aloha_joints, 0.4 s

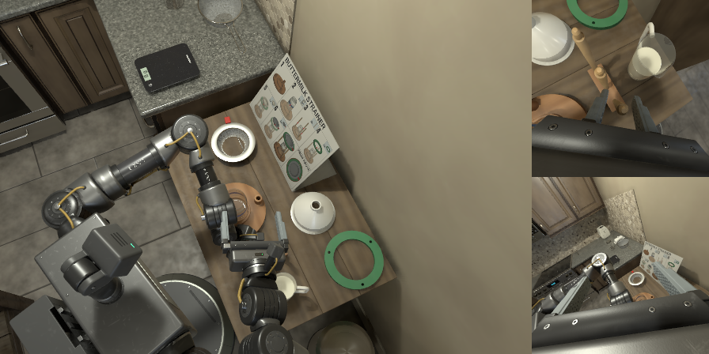R joints 119 48 -44 138 -67 7 -18, 386 -109 646, 54 79 -29, 78 -60 -18, 110. L joints 95 -1 -107 116 -55 -27 -39, 413 -95 160, 24 -42 -87, -86 -50 0, 42. Torso joints 758. Base. Camera 193 -336 1592, 27 27 -92, 75 -66 3
[1.655, -0.016, -1.862, 2.025, -0.961, -0.464, -0.674, 0.38, 2.077, 0.844, -0.773, 2.400, -1.172, 0.124, -0.315, 1.00, 0.758, 0.000, 0.000, 0.000]

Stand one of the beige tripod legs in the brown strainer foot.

[1.654, -0.014, -1.862, 2.025, -0.960, -0.464, -0.677, 0.01, 2.076, 0.845, -0.773, 2.400, -1.171, 0.123, -0.316, 1.00, 0.758, 0.000, 0.000, 0.000]
